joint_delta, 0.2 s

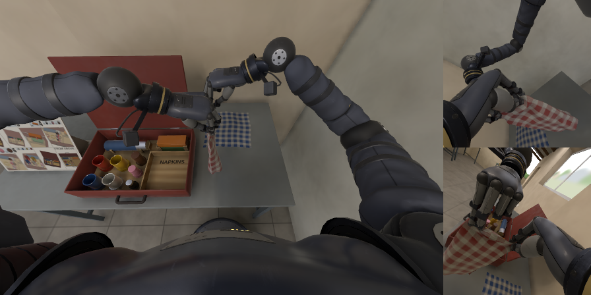R joints 62 33 -51 106 94 -64 -24, 487 5 397, 4 35 -94, 9 93 35, 0, tips 15 40 125, 24 50 126, 6 48 126, -10 43 56, -22 42 51. L joints 97 52 -94 129 107 -31 -28, 387 10 398, 16 -35 -92, 8 94 -34, 0, tips 15 -36 125, 25 -48 125, 6 -49 125, -10 -43 56, -22 -42 51. Torso joints 830. Base. Head -3 58. Camera 119 -6 727, 53 -3 -85, -5 -100 0

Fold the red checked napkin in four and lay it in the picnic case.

R503495498496498499502500t504537481i494482492m498482489r500500500l500500500 L498504501502506497496500t506462481i494516492m499516490r500500500l500500500 B500500543 E500499
